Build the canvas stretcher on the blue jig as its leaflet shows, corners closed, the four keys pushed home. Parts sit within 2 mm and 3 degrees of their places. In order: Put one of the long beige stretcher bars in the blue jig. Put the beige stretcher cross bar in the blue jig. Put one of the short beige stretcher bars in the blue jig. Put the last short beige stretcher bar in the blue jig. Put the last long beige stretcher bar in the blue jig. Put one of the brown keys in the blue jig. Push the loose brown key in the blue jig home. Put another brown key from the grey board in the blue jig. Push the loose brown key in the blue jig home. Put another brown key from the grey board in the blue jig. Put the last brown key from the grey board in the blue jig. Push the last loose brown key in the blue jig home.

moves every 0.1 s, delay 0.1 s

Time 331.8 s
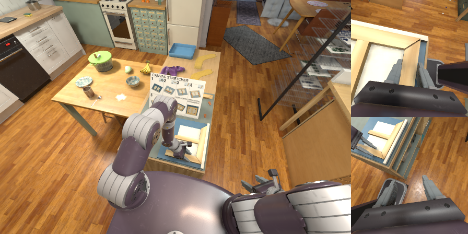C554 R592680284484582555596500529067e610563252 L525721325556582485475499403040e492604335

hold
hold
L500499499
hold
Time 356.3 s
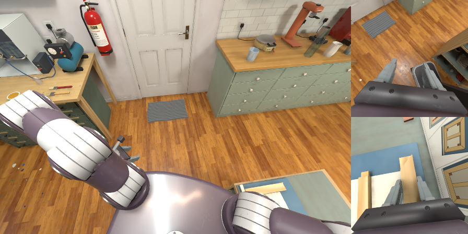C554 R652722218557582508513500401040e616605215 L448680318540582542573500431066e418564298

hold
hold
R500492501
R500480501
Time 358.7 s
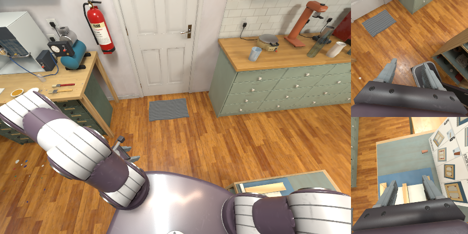C554 R659676238556582507513500401066e606561237 L448681317540582541573500431066e418565298

B458486523
B451483527
B445481531
B442480533
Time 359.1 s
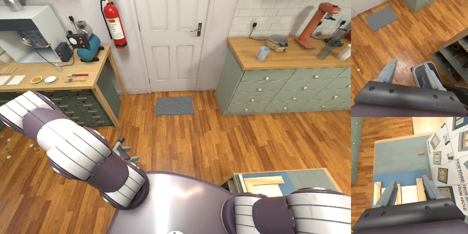C554 R659675238556582507513500401066e606561239 L448681317540582542573500431066e418565301

B439478534
B437477535
B436477536
B438478535
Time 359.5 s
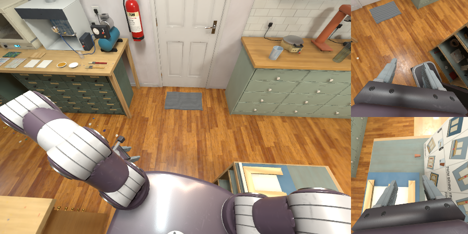C554 R659675239556582507513500401066e606561240 L448681318540582542573500431066e418565302

B440478534
B444480532
B449482529
B455484526
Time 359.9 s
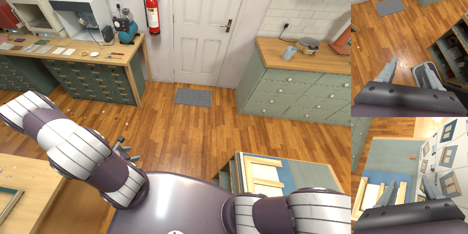C554 R659676239556582508513501401066e606561241 L448681318540582542573500431066e418565303

B462487522
B468489517
B478492512
B487496508
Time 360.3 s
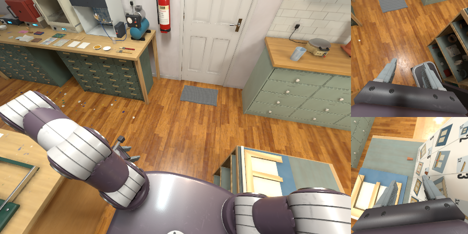C554 R659676239556582508513501401066e606561240 L448681318540582542573500431066e418565301

hold
hold
hold
hold
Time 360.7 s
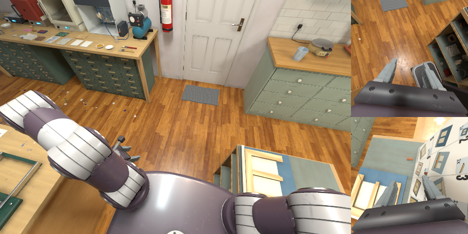C554 R659676239556582507513500401066e606561238 L448681318540582542573500431066e418565298

hold
hold
hold
hold
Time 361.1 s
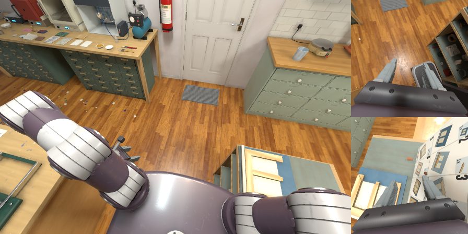C554 R659676239556582508513501401066e606561239 L448681318540582542573500431066e417565298

R499487495500501500500e487493498 Le504500497
R498475486500502500500
R499466477500504500500
R502461469500505499500
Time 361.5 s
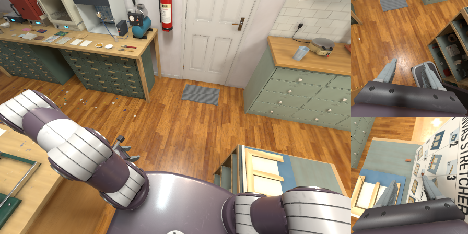C554 R658667234557582506510501401066e601556237 L448679318539582542573500431066e418563297

R507464463500505499500
R513469460500505499500
R519477456499505499500
R523484455499505498500
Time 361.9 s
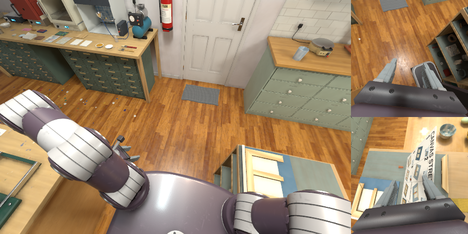C554 R663652218558581502503501400066e596546232 L448679318540582542573500431066e419564297

R525490455500505498500
R527495454500505498500
R527500454499505497500
R527504455499505497500
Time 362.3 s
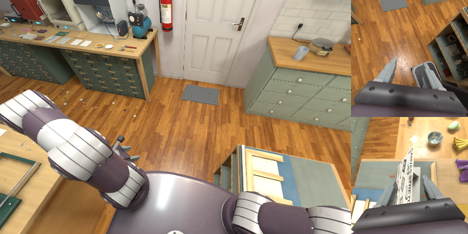C554 R673650198560580498496501400066e600548222 L448679318540582542573500431066e418564297

R526511456499505497500
R524519458499505498500
R519527463499504498500
R515535468499504498500
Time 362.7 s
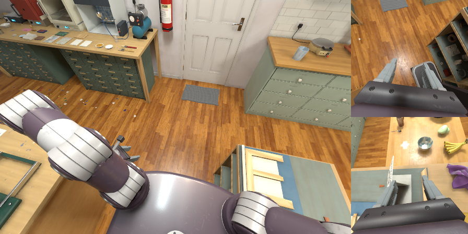C554 R684657179562578494489501401066e608559212 L448679318540582542573500431066e418564297

R510540474499504498500
R505545479499503498500
R502548484499503498500
R499549488499503499500
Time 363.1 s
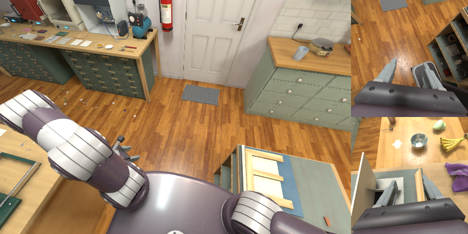C554 R687677169563577491485501401066e614577203 L448679318540582542573500431066e418564297

R498550490
R498549491499502499500
R498547491499502499500
R497544492499502500500
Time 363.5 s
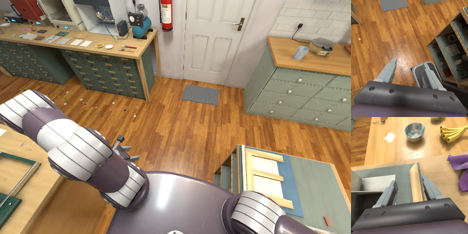C554 R687699164563577489482500402066e617597198 L448679318540582542573500431066e418564297

R498534494499502500500
R499522496
R499513498
R499506499
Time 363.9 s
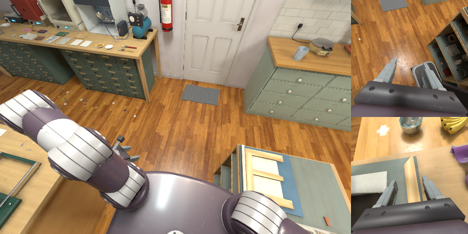C554 R686712162563577487480500402066e617612197 L448679318539582542573500431066e418563298

hold
hold
hold
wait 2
R503508500500501500496
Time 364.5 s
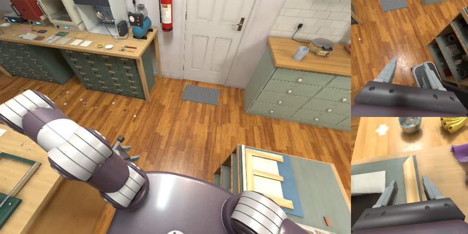C554 R686713161563577487480500402066e617614197 L448679318539582542573500431066e418564297

R506518499501502500500
R505521500
R504520500
R502516500
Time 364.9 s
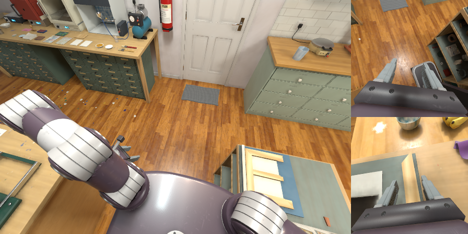C554 R688720161562577487479501402062e617622197 L448679318540582542573500431066e418563297

R500510501
R500504501
hold
hold
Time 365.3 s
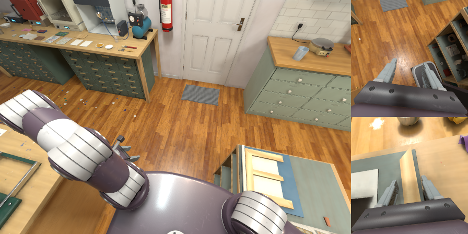C554 R688725161562577487479501402062e616629198 L448679318539582542573500431066e418564297

R500499501500500500460
R500499501500500500460
R499499501500500500460
R499499501500500500490
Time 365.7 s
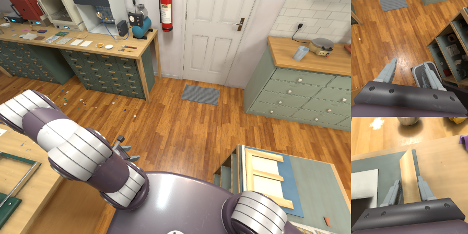C554 R688725161562577487478501402040e616629198 L448679318539582542573500431066e418564297

R499498500500500500490
R500498500500500500490
R500499501
hold
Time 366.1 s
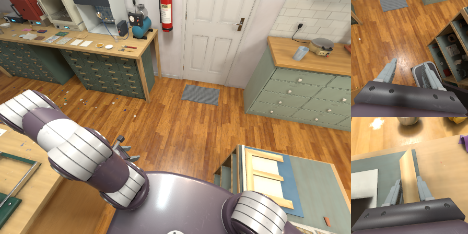C554 R688725160562577487478501402040e616629198 L448679318539582542573500431066e418564297

hold
hold
hold
R499485501
R499471501
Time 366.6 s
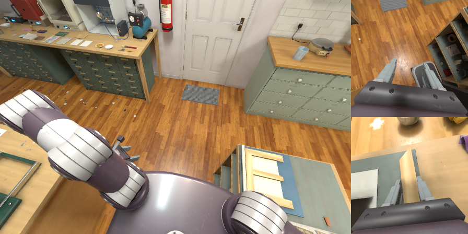C554 R688725161562577487479501402040e616629198 L448679318539582542573500431066e418563297

R497460503500499501500
R494453506500497501500
R491449508500495500500
R489447510500493500500
